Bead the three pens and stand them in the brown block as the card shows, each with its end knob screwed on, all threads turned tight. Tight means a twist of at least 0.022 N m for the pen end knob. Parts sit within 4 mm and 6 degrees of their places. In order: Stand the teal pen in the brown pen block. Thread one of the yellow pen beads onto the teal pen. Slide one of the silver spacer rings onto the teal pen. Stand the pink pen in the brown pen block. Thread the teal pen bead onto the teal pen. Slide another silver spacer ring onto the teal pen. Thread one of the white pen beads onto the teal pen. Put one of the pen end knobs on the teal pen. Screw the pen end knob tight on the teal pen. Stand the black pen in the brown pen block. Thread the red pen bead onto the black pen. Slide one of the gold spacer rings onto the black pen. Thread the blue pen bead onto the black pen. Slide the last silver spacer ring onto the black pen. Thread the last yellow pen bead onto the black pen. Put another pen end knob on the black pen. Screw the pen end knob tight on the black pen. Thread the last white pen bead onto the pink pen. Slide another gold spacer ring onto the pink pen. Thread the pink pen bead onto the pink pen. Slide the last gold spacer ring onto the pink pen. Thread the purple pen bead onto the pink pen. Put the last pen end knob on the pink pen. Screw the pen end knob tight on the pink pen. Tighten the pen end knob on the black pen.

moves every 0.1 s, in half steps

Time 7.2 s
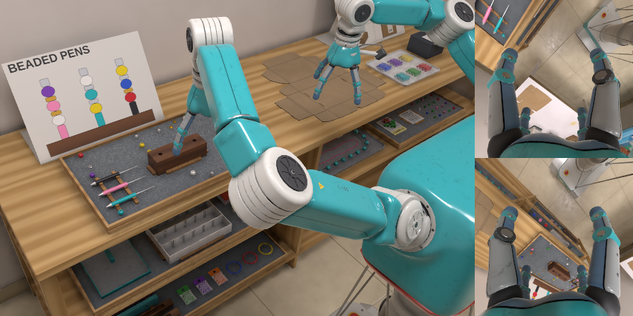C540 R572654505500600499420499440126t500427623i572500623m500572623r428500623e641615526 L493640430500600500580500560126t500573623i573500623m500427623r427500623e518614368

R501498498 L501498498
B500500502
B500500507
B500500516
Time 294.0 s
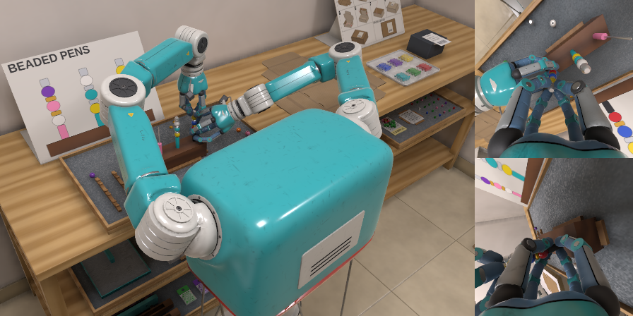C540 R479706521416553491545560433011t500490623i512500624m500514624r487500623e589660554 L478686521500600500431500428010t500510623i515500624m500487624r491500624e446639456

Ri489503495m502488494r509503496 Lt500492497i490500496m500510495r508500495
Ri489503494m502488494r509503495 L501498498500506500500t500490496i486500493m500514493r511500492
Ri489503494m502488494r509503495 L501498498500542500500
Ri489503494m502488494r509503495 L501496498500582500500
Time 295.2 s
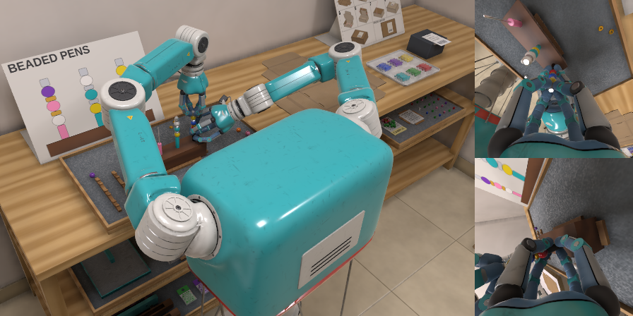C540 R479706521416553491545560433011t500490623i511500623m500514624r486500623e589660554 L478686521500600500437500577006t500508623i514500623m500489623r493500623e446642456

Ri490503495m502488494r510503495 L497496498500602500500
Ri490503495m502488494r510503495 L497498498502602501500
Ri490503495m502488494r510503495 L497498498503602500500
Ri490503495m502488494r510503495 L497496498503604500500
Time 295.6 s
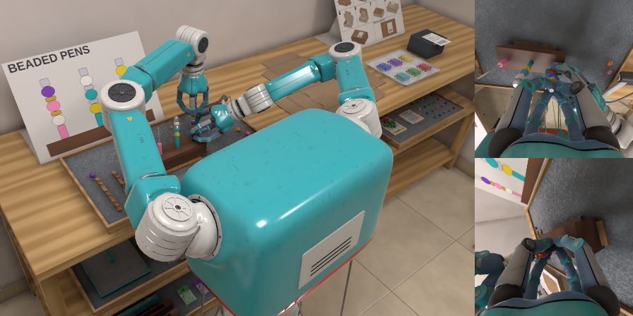C540 R479706521416553491545560433011t500489624i511500624m500514624r486500623e589660554 L478686521500600500499500600006t500508623i513500623m500489623r493500623e446643456

Ri490503495m502488494r510503495 L497496498502604501500
Ri490503495m502488494r510503495 L498498499502602501500
Ri490503495m502488494r510503495 L498498499502602501500
Ri490503495m502488494r510503495 L498496499502602501500t500491495i488499494m499513493r509499495
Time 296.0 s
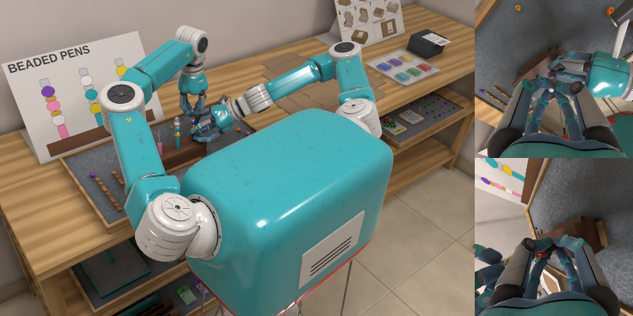C540 R479706521416553491545560433011t500489624i511500624m500514624r487500623e589660554 L478686521500600500570500572006t500508623i513500623m500489623r493500623e446644457

Ri489503495m502488494r510503495 L500496500502604501500
Ri489503495m502488494r509503495 L500496500503604500500
Ri489503495m502488494r509503495 L500496500501602498500
Ri489503494m502488494r509503495 L498496499502602501500i487499493m499513493r508499495
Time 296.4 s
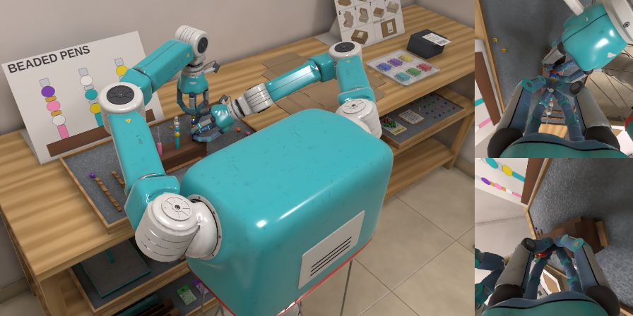C540 R479706521416553491544559433011t500489624i512500624m500514624r487500623e589660554 L478686520500600499600500492006t500508623i514500623m500489623r493500623e446644457

Ri489503494m502488494r509503495 L500496500503604500500i487499493m499513493r508499495
Ri489503494m502488494r509503495 L500496500503604500500i488499493m499513493r508499495
Ri489503495m502488495r509503496 L500496500502602501500t500490494i488499494m499513493r508499496
Ri489503495m502488494r508503496 L500496500502602501500i487499493m499513493r508499496
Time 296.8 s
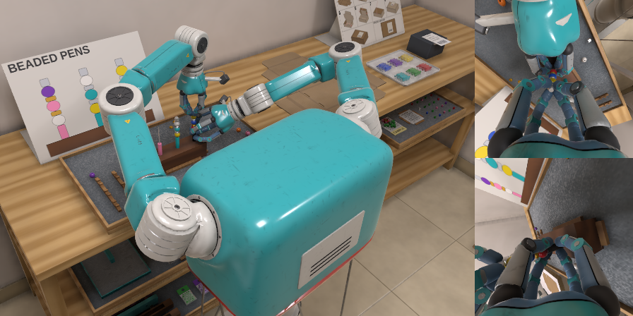C540 R479706521416553491544559433011t500489624i512500624m500514624r487500623e589660554 L478687520500600500565500424006t500508623i514500623m500489623r493500623e446645457

Ri489503495m502488494r508503496 L500496500503604500500i487499493m499513493r508499496
Ri489503494m502488494r508503495 L501496498501604498500i487498494m499513493r508499496
Ri489503494m502488494r508503495 L501496498500602500500i487498494m499513493r508499496
Ri489503495m502488495r508503496 L503496500502596501500i487498493m499513493r508499495
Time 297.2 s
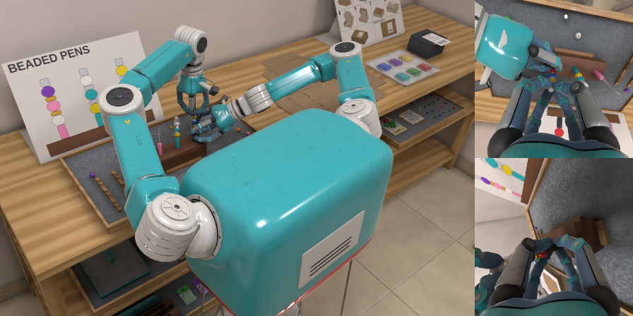C540 R480706521416553491545559433011t500489624i512500623m500514624r487500622e589660554 L478686521500600499493499400006t500508623i514500623m500489623r493500623e446646457

Ri489503495m502488494r508503496 L501496498502560501500i487498493m499513493r508499496
Ri489503495m502488494r508503496 Li487498493m499513493r508499496
Ri489503495m502488494r509503496 L501496498500504500500i487498493m499513493r508499496
Ri489503495m502488494r509503496 Li487498493m499513493r508499495
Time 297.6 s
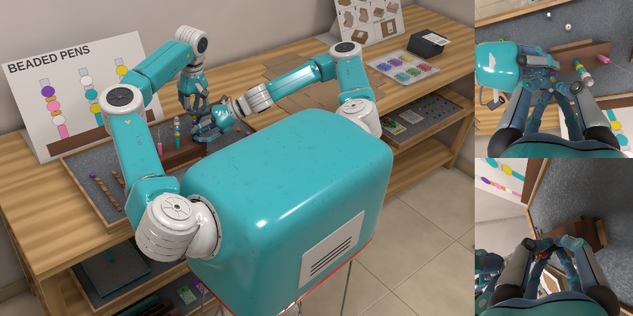C540 R480706521416553491545559433011t500489623i512500624m500514624r487500623e589660554 L478686521500600500466500406006t500508623i514500623m500489623r493500623e446646457

Ri489503495m502488494r508503496 Li487498493m499513493r508499495
Ri489503495m502488494r508503496 L501496498500498500500t500492496i490499495m499510495r506499497
Rt501507497i489503495m502488494r508503496 L501496498500492500500t500497499i497500499m500503499r502500500
Rt501507497i489503495m502488494r508503496 L501496498500482500500t500501500i501500500m500499500r499500500
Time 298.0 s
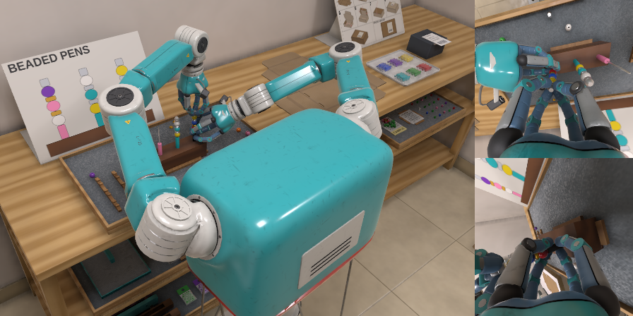C540 R480706521416553491545560433011t500489623i512500624m500514624r487500623e589660554 L478686521500600500467500406006t500508623i514500623m500489623r493500623e446646457

Rt501507497i489503495m502488494r508503496 L500498500500456500500t500502500i502500500m500498500r498500500
Ri489503494m502488494r508503496 L500498500500426500500t500503499i503500499m500497499r497500499
Ri489503494m502488494r508503496 L501496498500408500500t500504500i504500500m500496500r495500500e499506502
Ri489503494m502488494r508503496 L502496497500400500500t500507500i505500500m500496500r492500500
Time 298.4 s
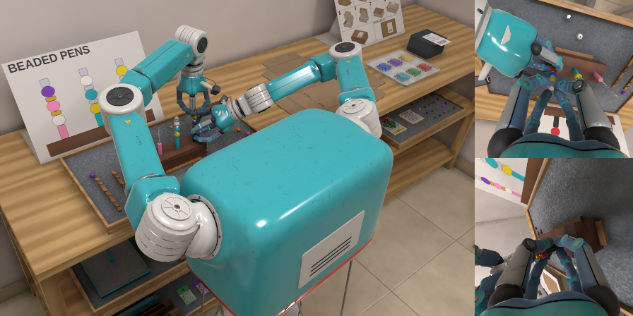C540 R480706521416553491545559433011t500490624i512500623m500514624r487500623e589660554 L478686521500600500517500402013t500512623i518500623m500486623r490500623e446646457

Rt501506496i489503495m502488494r508503496 L503498500498398499500t500507500
Rt501506496i490503495m502488494r508503496 L501498498498396499500i499500500
Ri490503495m502488494r508503496 L501498498498396499500t500501500i497500500
Rt501506497i489503495m502488494r508503496 L501498498500398500500
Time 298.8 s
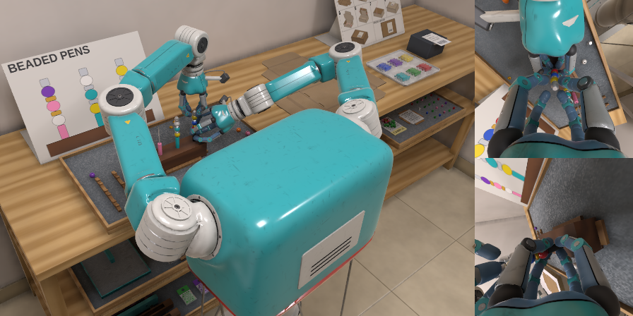C540 R480706521416553491545559433011t500490623i512500623m500514624r487500623e589660554 L478686521500600500582500442022t500518623i519500624m500483623r484500623e446646457

Rt501506497i489503495m502488494r508503496 L501498498499398502500
Rt501506497i489503495m502488494r508503496 L501498498498396499500
Rt501506497i489503495m503488494r508503496 L501496498498396499500
Rt501506497i489503495m503488494r508503496 L501496498498398499500
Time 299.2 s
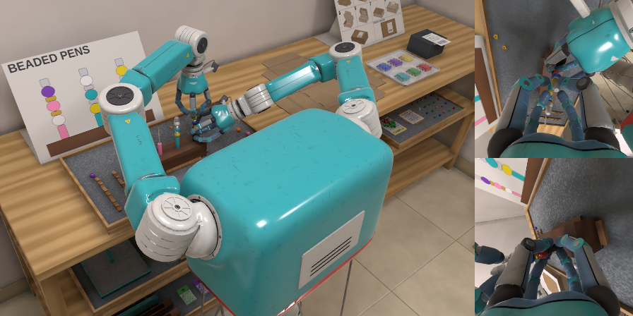C540 R480706521416553491545560433011t500490623i512500624m500514624r487500623e589660554 L478687521500600500600500507021t500517623i517500624m500483623r483500623e446645457

Rt501506497i489503495m503488494r508503496 L503498500500398500500
Rt501506497i489503495m503488494r508503496 L501498498499396502500
Rt501506497i489503495m503488494r508503496 L501496498497396500500
Rt501506497i489503495m503488494r508503496 L501496498498398499500
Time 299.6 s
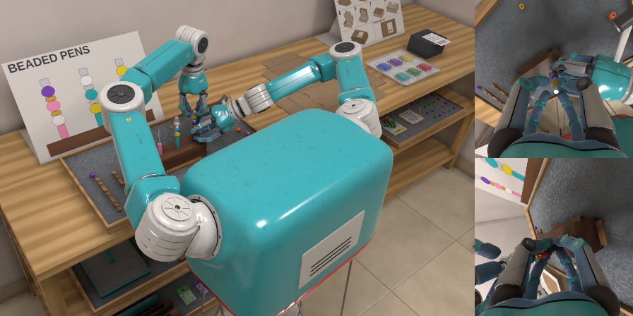C540 R479706521416553491545560433011t500490623i512500624m500514624r487500623e589660554 L478686521500600500558500581021t500517623i517500624m500483623r483500623e446644457

Rt501506497i489503494m503488494r508503496 L501498498498398499500
Rt501506497i489503494m503488494r508503496 L500498497500396500500
Rt501506497i489503494m503488494r508503496 L501498498499396502500
Rt501506497i489503495m503488494r508503496 L501496498498398499500
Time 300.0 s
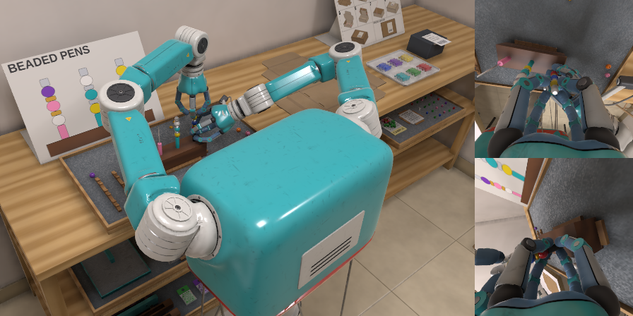C540 R479706521416553491545560433011t500490623i511500623m500514624r487500623e589660554 L478687521500600500484500599021t500517623i517500624m500483623r483500623e446642456

Rt501506497i489503495m503488494r508503496 L501496498498398499500
Rt501506497i489503495m503488494r508503496 L501498498497396500500e503502502
Rt501506497i489503495m503488494r508503496 L501498498497396500500
Rt501506497i489503495m503488494r508503496 L501498498500398500500
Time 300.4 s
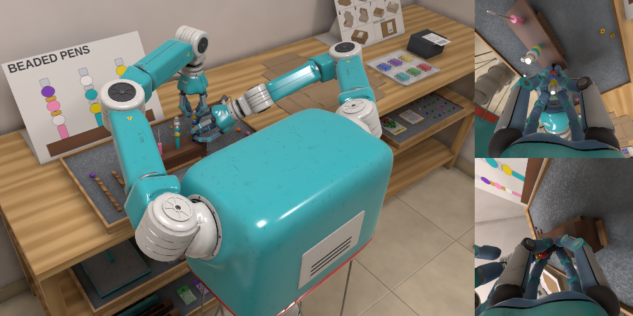C540 R480706521416553491545560433011t500490623i512500624m500514624r487500623e589660554 L478687521500600500419501559021t500517623i517500624m500483623r483500623e446642456

Rt501506497i489503495m503488494r508503496 L501496498500398500500
Rt501506497i489503494m503488494r508503496 L501496498498396499500
Rt501506497i489503494m503488494r508503496 L500498500497396500500
Rt501506497i489503494m503488494r508503496 L500498500497398500500
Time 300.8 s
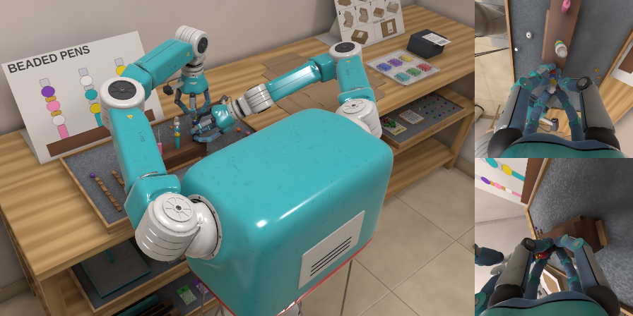C540 R480706521416553491545560433011t500490623i511500623m500514624r487500623e589660554 L478687521500600500401500485021t500517623i517500624m500483623r483500623e446641456

Rt501506497i489503495m503487494r508503496 L501496498500398500500
Rt501506497i489503495m503487494r508503496 L501496498500404500500
Rt501506497i489503495m503487494r508503496 L501498498498440499500
Rt501506497i489503495m503487494r508503496 L501498498
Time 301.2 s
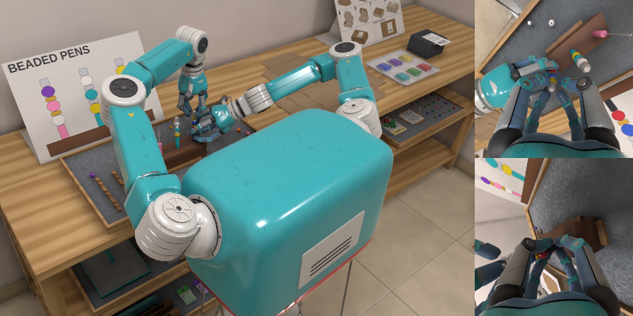C540 R480706521416553491545560433011t500490623i512500623m500514624r487500623e589660554 L478686521500600500429500429021t500517623i517500624m500483623r483500623e447639456

Rt501506497i489503495m503487494r508503496 L501498498500496500500
Ri489503495m503487494r508503496
Ri489503495m503487494r508503496
Ri489503495m503487494r508503496 Lt500496500i495500500m500505500r504500500
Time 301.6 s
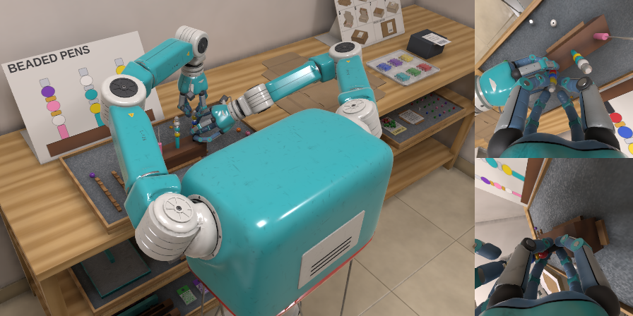C540 R480706521416553491545560433011t500490623i512500624m500514624r487500623e589660554 L478687521500600500431500428021t500517623i517500624m500483623r483500623e447639456

Rt501506497i489503494m503487493r508503496 Lt500495500i494500500r505500500
Rt501506497i489503494m503487493r508503496 Lt500495500m500506500
Rt501506497i489503494m503487493r508503496 Lt500495500i498500499m500506500r505500500
Rt501506497i489503495m503487494r508503496 Lt500495500m500506500r505500500
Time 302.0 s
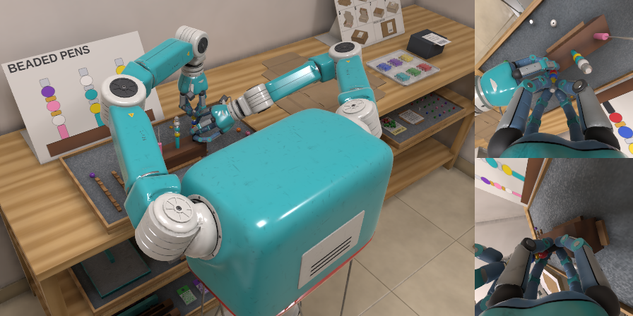C540 R479706521416553491545560433011t500490623i511500623m500514624r487500623e589660554 L478687521500600500431500428011t500512623i514500624m500488624r488500623e447639456

Rt501506497i489503495m503487494r508503496 Lt500495500m500501499r505500500
Rt501506497i489503495m503487494r508503496 Lt500500499r506500500
Rt501506497i489503494m503487493r508503496 Lt500500499r506500500
Rt501506497i489503494m503487493r508503496 Lt500495497i494500497m500509496r505500497
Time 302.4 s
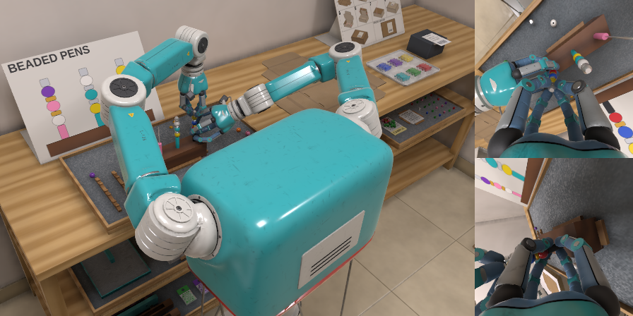C540 R480706521416553491545559433011t500490623i511500623m500514624r487500623e589660554 L478687521500600500431500428010t500511623i515500624m500488624r492500625e447639456

Ri489503495m503487494r508503497 Lt500491496i489500494m500514494r509500493
Rt501505498i489503495m503487494r508503496 L501498498500508500500t500490495i486500493m500516493r511500492
Rt501505498i489503495m503487494r508503496 L501496498500544500500
Ri489503495m503487494r508503496 L501496498502582501500r509500495
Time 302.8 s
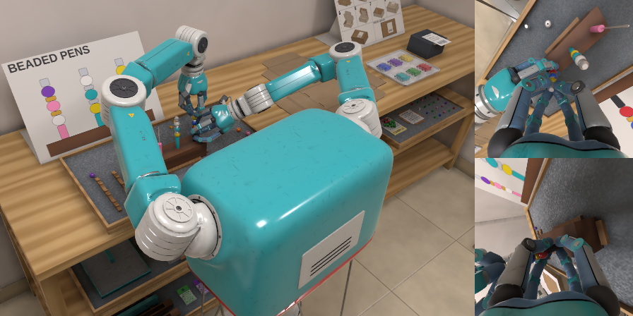C540 R479706521416553491545560433011t500490623i511500623m500514624r487500623e589660554 L478687521500600500416500446006t500509623i514500623m500490624r494500622e447639456

Ri489503495m503487494r508503496 L501496498502600501500
Ri489503495m503487494r508503496 L500496497502602501500
Ri489503495m503487494r508503496 L501498498502602501500
Rt501506497i489503494m503487493r509503495 L501498498502604501500
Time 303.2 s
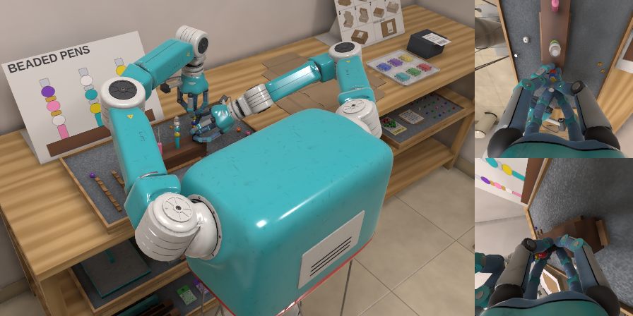C540 R479706521416553491545560433011t500490624i511500624m500514624r486500623e589660554 L478687521500600500400500510006t500509623i514500623m500490624r493500622e446641456

Rt501506497i489503494m503487493r509503495 L501496498502604501500
Rt501506497i489503494m503487493r509503495 L500496497500602500500
Rt501506497i490503495m503487494r509503496 L500498497500602500500
Rt501506497i490503495m503487494r509503496 L498498499502604501500m500515491r508500495
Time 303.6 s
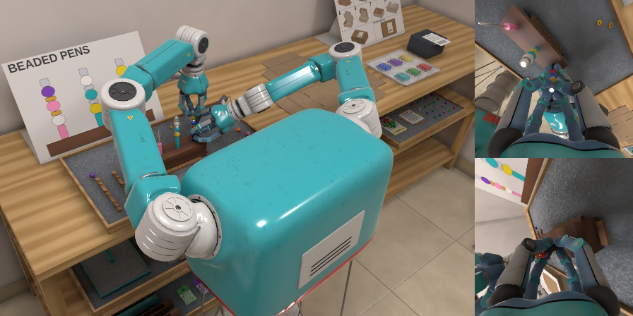C540 R479706521416553491545560433011t500489624i511500623m500514624r486500623e589660554 L478687521500600500444500583006t500509623i514500623m500490624r493500623e446642456

Rt501506497i490503495m503487494r509503496 L498496499502604501500
Rt501506497i490503495m503487494r509503495 L498496499502602501500
Rt501506497i489503495m503487494r509503495 L498496499502602501500
Rt501506497i489503495m503488494r509503495 L498496499502604501500
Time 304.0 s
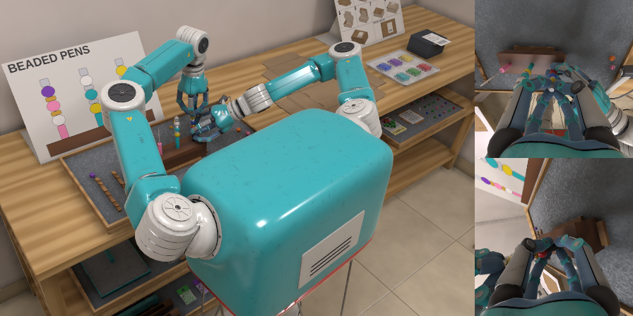C540 R479706521416553491545560433011t500489624i512500624m500514624r487500623e589660554 L478687521500600500519500598006t500509623i514500623m500490623r493500622e446643456

Rt501506497i489503495m503488494r509503496 L498496499503604500500
Rt501507497i489503495m503488494r509503496 L500496500501602498500
Rt501507497i489503495m503488494r509503496 L500496500502602501500t500491495m500515491r507500496
Rt501507496i489503494m503488494r508503495 L501496498502604501500
